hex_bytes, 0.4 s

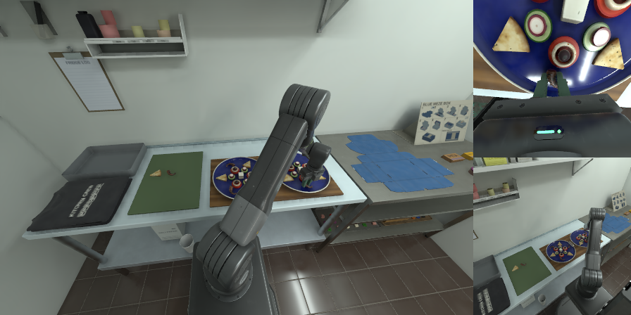R 374 679 537, 0 100 0, 95 0 31, 18. Base. Head -7 42. Camera 718, 0 67 74, 100 0 0

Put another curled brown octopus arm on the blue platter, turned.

8027FE84580A7FA801B28800800800800800
